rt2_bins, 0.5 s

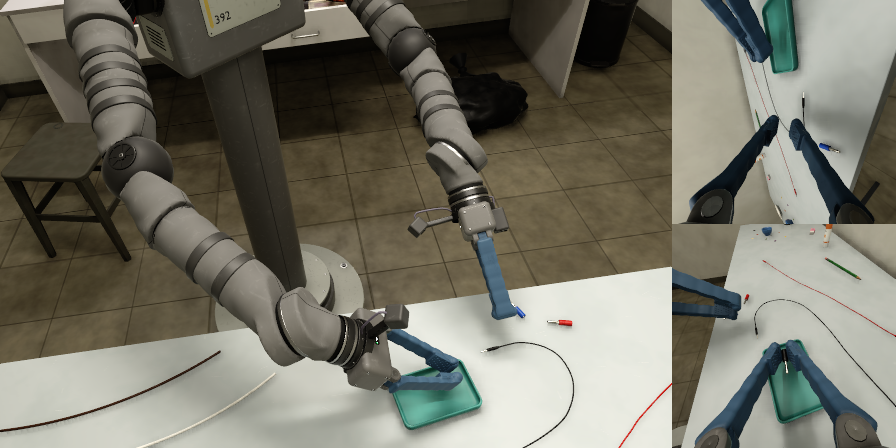R 811 -202 53, 54 62 -57, 78 -62 6, 8. L 805 -66 67, 74 -40 -54, -32 51 -80, 18. Camera 1006 -524 740, -56 43 -71, 67 74 -8

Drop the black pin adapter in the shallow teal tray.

0 130 127 110 130 135 120 255 117 134 158 128 129 128 144
